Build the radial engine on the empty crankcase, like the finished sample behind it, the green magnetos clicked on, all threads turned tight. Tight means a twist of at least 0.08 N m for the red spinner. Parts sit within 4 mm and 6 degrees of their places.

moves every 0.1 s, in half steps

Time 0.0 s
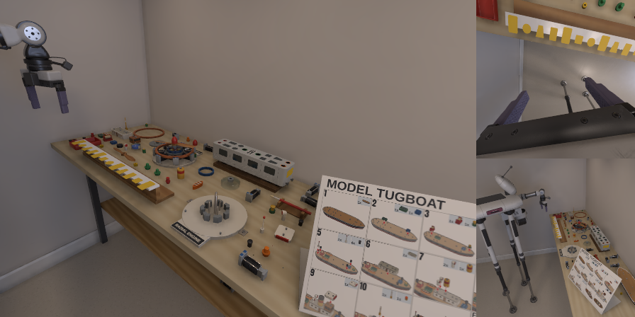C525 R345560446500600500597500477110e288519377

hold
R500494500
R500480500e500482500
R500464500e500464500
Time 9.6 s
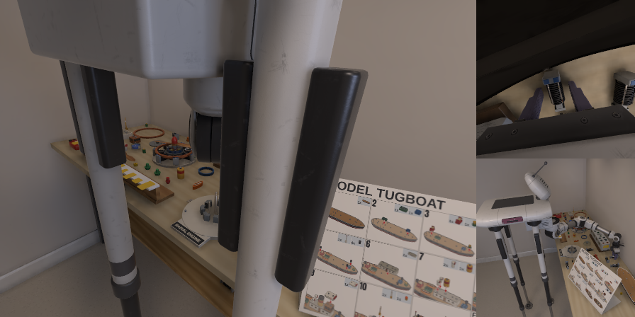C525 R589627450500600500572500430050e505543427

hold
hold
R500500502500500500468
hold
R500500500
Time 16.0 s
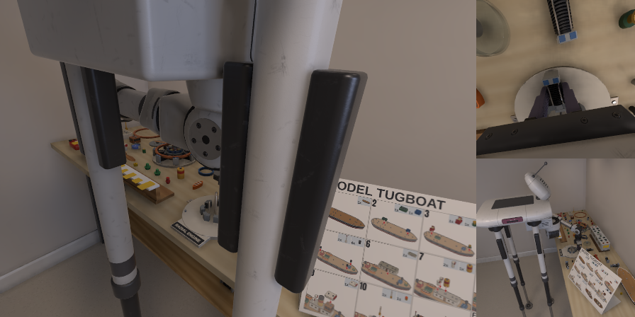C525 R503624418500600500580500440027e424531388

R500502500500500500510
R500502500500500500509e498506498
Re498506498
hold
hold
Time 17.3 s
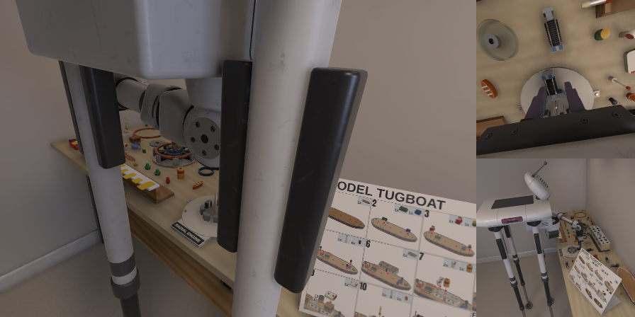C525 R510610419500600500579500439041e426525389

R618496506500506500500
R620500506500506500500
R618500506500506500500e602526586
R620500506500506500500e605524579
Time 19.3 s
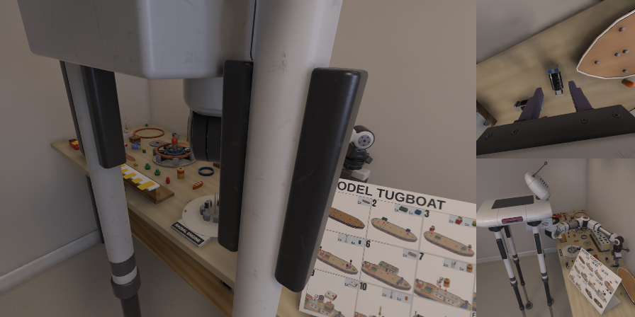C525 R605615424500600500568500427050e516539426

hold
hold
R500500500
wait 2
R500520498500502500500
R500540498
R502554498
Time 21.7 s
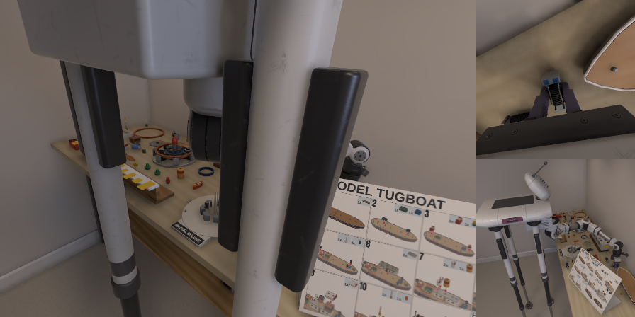C525 R605627423500600500567500426027e517545425

R498454502
R496430501500498500500
R481410503500490500500
R457400506500476500500
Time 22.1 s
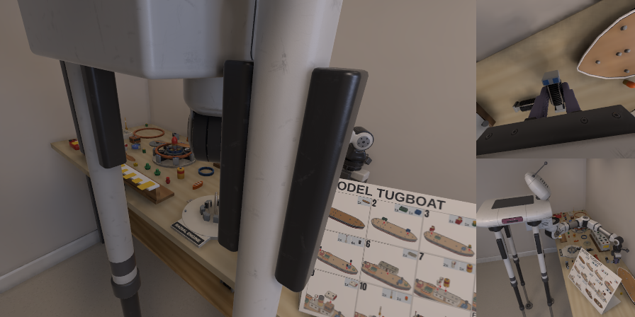C525 R604613424500600500570500428027e514538426

R427408511500460500500
R403430516500444502500e404468508
R386456519498434502500
R376478520498430502500
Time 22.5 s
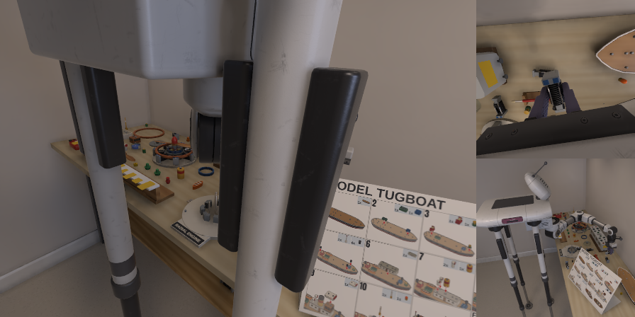C525 R585598427500600500591500459027e494530428

R371492521500426502500
R371498521500426502500
R373500521498426500500
R373502521498426500500
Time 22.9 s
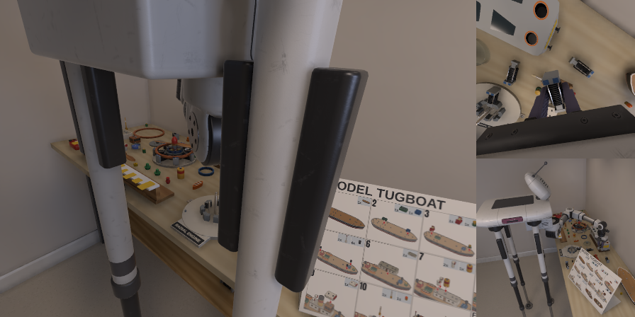C525 R561596430500600500600500505027e467528422

R373502521500426502500
R374500519500426502500
R374500519500426502500
R373500521500428500500e404500425
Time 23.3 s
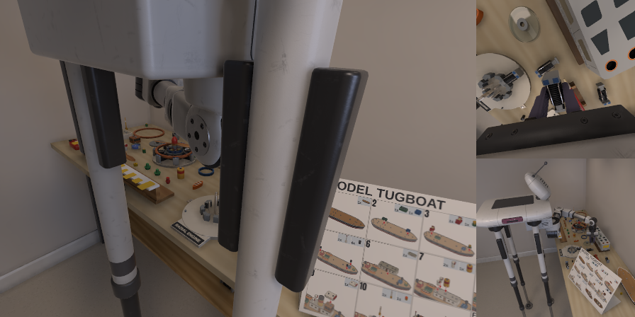C525 R534596434500600500583500556027e444526409

R386500519500434500500e422502429
R405500516500444500500e439498438
R429500512500460502500e458500455
R454500507500474502500e476500472
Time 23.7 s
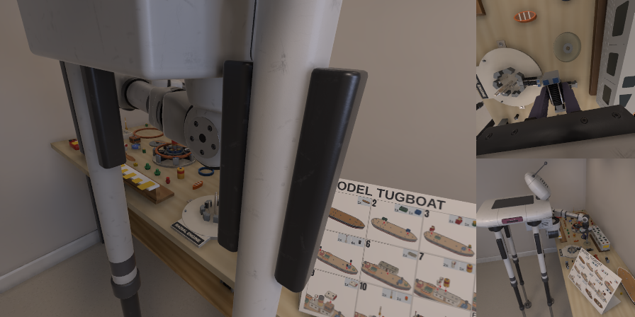C525 R509596438500600500547500588027e430526395

R475502504500484500500e486500484
R490502502
hold
R500500500
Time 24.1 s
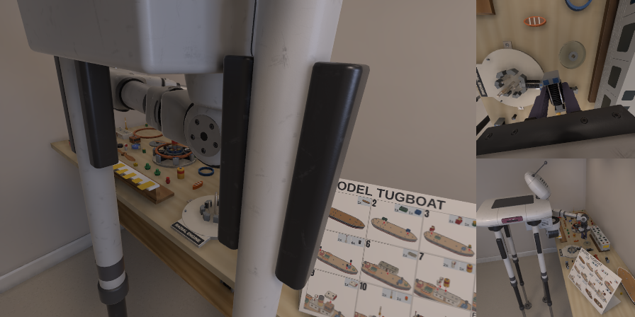C525 R506597439500600500540500591027e428526393

hold
B496501500
B486503500
B471507500
R498496498500500500500 B456510499
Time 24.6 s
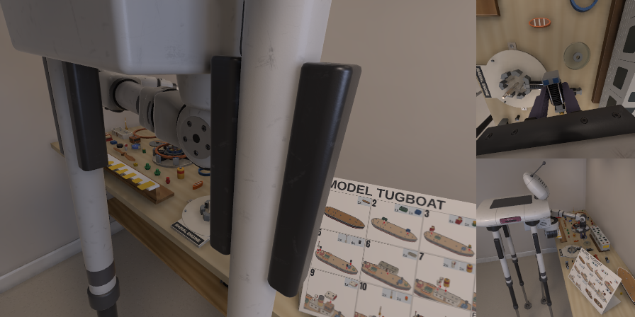C525 R503597437500600500541500591027e424526389

B447512499
B443513499
B445513499
B451511499
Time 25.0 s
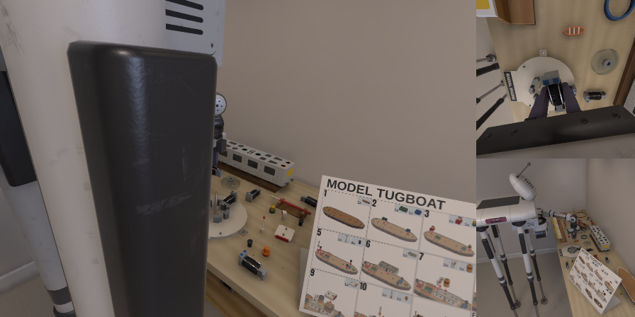C525 R484596419500600500541500591027e406526374

B462508499
B477505500
hold
hold
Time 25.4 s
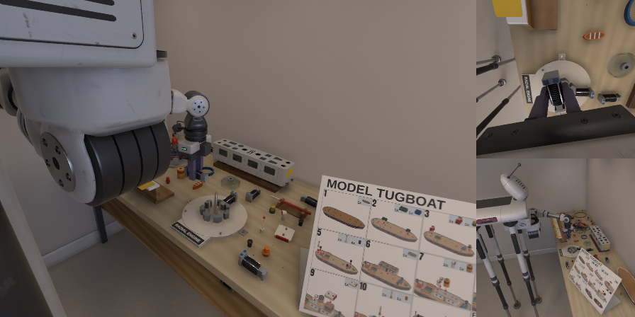C525 R475596411500600500541500591027e397526366

hold
hold
hold
hold
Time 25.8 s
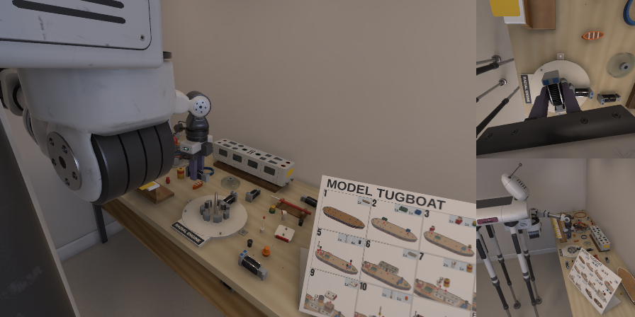C525 R476596412500600500541500591027e398526367

hold
R500514498
R500534498
R502558500
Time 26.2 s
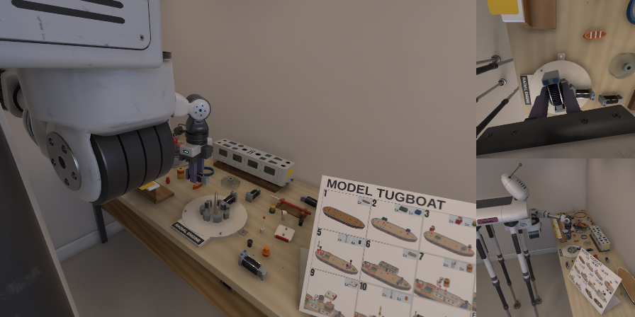C525 R476600412500600500541500591027e398528367

R502572500
R500568500
R500554500
R500536500
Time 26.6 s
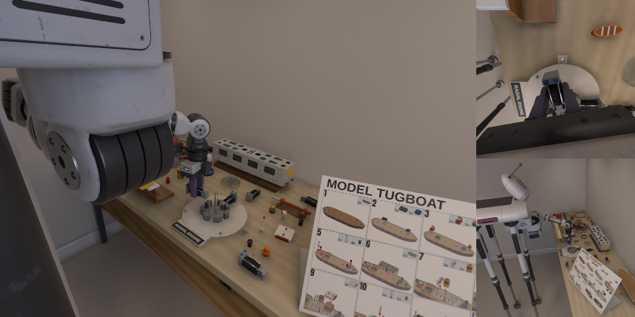C525 R476614412500600500541500591027e399534368

R500520500
R500508500
hold
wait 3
R502502498
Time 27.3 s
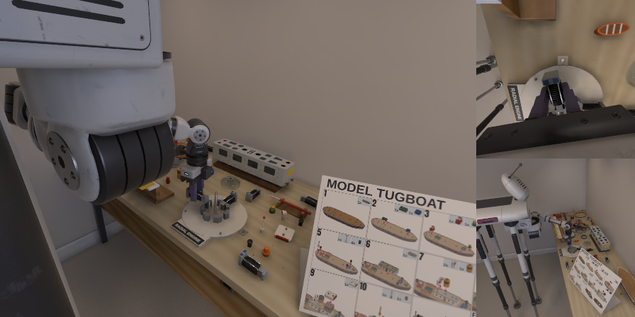C525 R476617412500600500541500591027e399536369

R507504497
R507506497
R504508499
R500512500
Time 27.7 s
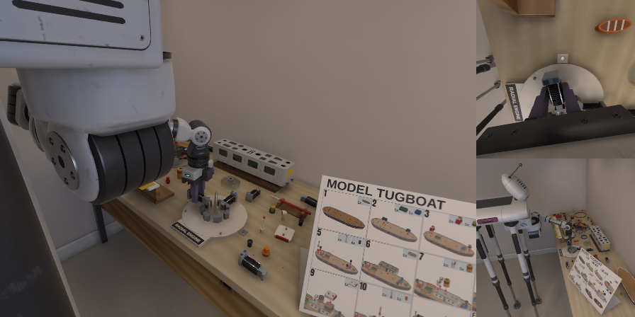C525 R477618411500600500541500591027e400536369

R500512502
R500512500
R500510500
R500510500
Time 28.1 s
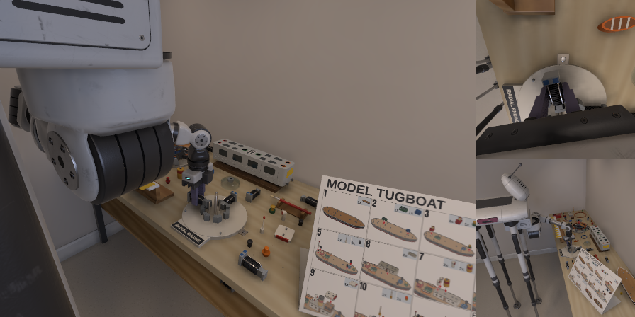C525 R477620411500600500541500591027e400538369

R500512500
R500512500
R500512500
R500512500e500514498
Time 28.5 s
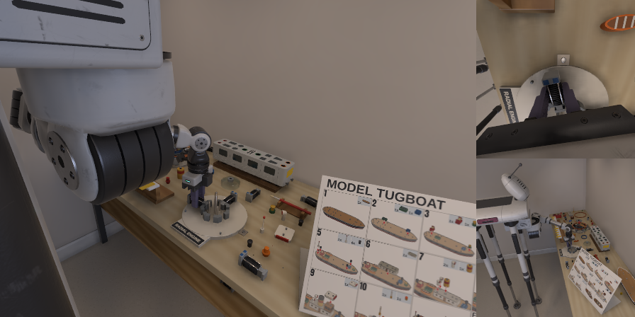C525 R477623411500600500541500591027e400539370

R500512500
R500508500
R500504500
hold
hold
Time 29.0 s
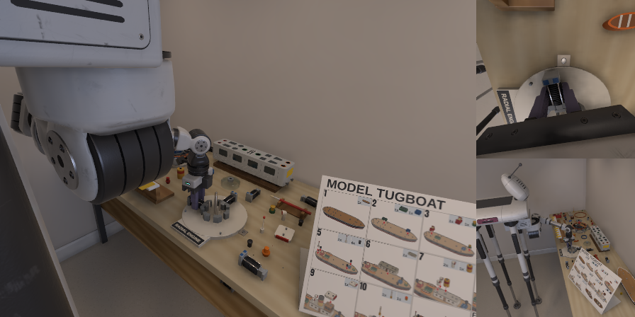C525 R477625411500600500541500591027e400541369

R500502500500500500510
R500502500500500500509
hold
hold
R500494500
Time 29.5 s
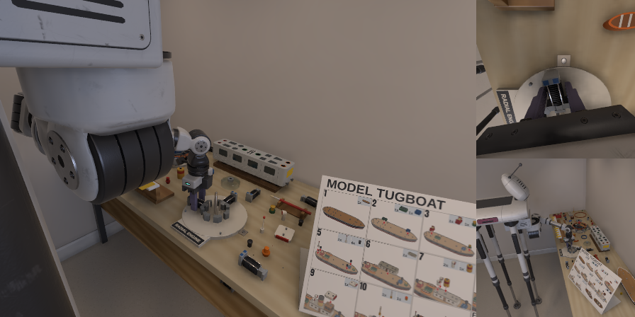C525 R477625411500600500541500591036e400541369

R500478500
R500456500
R500432500500498500500
R514432512500484500514
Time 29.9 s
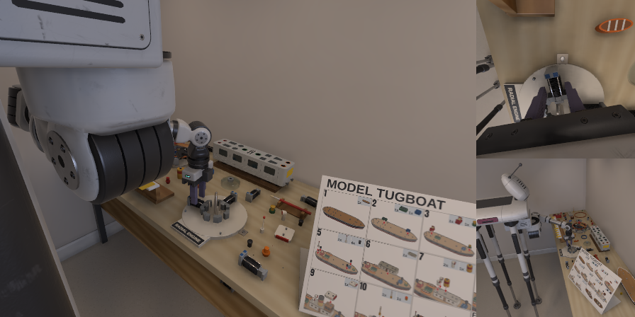C525 R477616412500600500541500591036e399536369

R545458535498458500500
R573486552498436500500
R587498556500426500500e573520566
R589498552500424500500e581526563
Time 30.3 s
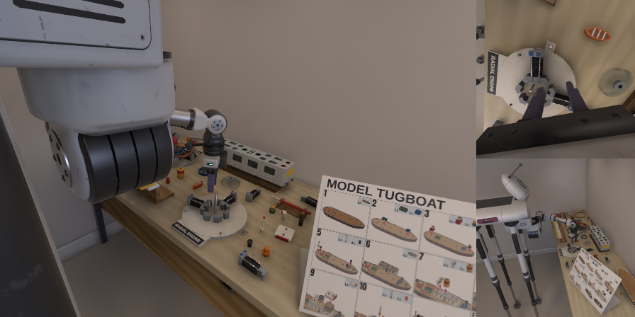C525 R490610421500600500501500600048e410536380

R590498548500426500500
R593500542500426500500
R595502539500424500500
R596500533500426500500
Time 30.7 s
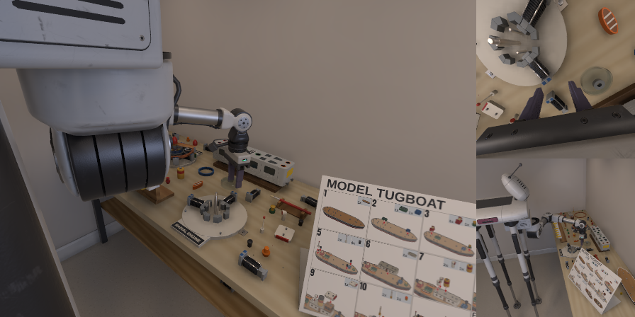C525 R507610429500600499454500589050e429540391

R591500528500432500500
R574504521502444500500
R547516511502464500500
R523522506502482498500
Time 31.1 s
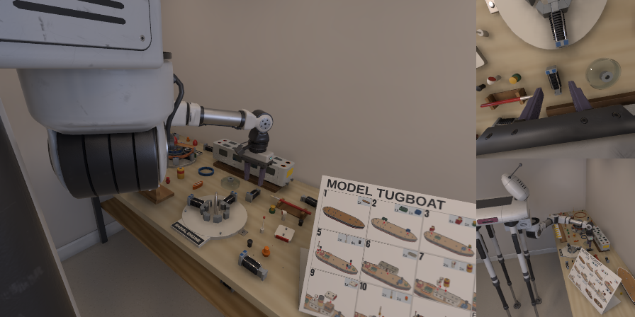C525 R525611435499600500420500560050e444542397

R508520501500494498500
R502514500
R500506500500500500500
hold
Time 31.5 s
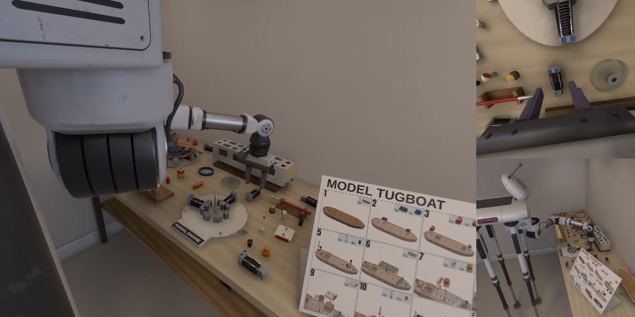C525 R526615435500600500417500556050e445543397

hold
hold
hold
R498520502502502500500
R498540502502504500500
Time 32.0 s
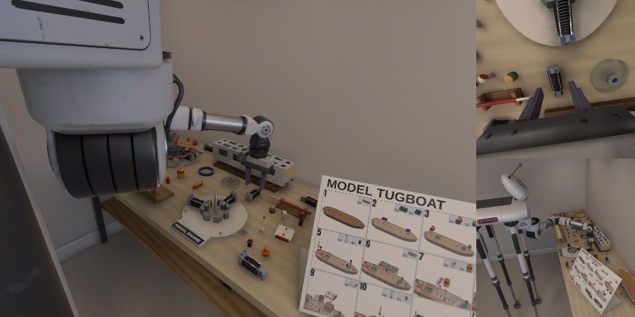C525 R526616435500600500417500556050e445544397

R498556502
R500556500
R500540500
R500520500
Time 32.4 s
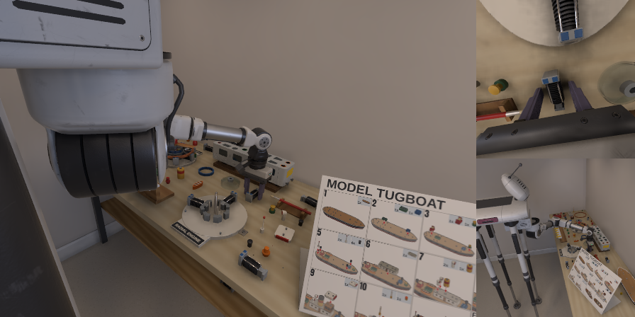C525 R526627435500600500418500557050e446549396

hold
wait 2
R500500500500500500468
hold
hold
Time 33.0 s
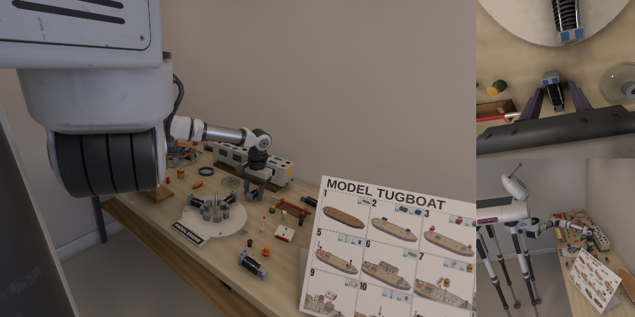C525 R526628435500600501418500557043e446549396

hold
hold
hold
R500492500
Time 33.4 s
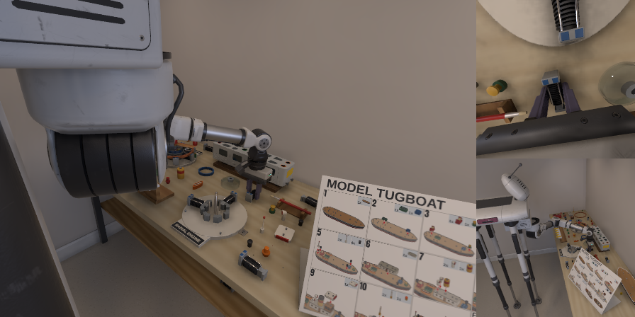C525 R526628435500600501418500557027e446549396

R500476500e494496499
R500454500
R500436500
R498434500
